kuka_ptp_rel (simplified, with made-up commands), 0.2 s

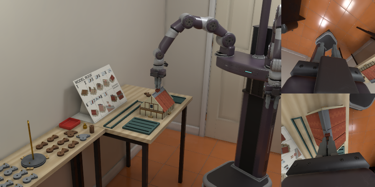R joints 25 51 17 79 0 34 -50, 479 -386 185, 0 0 -100, -41 91 0, 8. L joints 30 14 35 108 0 25 13, 331 345 259, -3 -2 -100, 68 -73 -1, 28. Torso joints 860. Base. Camera 1823 1140 948, -57 -73 -37, -79 62 0

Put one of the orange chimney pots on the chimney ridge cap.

R: PTP_REL {A1 0.01, A2 0.05, A3 -0.03, A4 -0.07, A5 0.07, A6 0.06, A7 -0.07}
R: GRIP(21.3)
